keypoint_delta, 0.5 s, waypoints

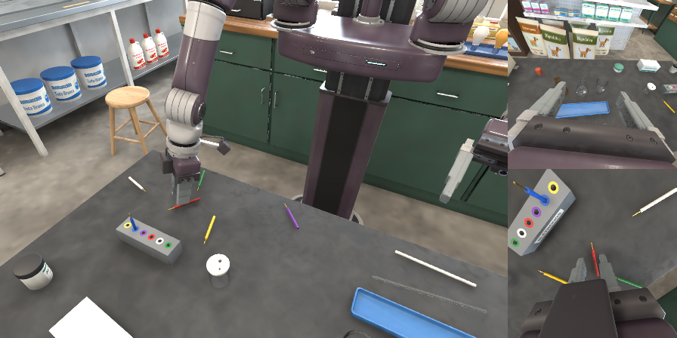R -168 500 496, -17 98 -8, -46 0 89, 27. L 317 293 266, -54 49 -68, -77 4 64, 94. Camera 542, 1 65 76, 100 -1 0

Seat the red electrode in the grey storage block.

R498527502491499517508499484 L500500500
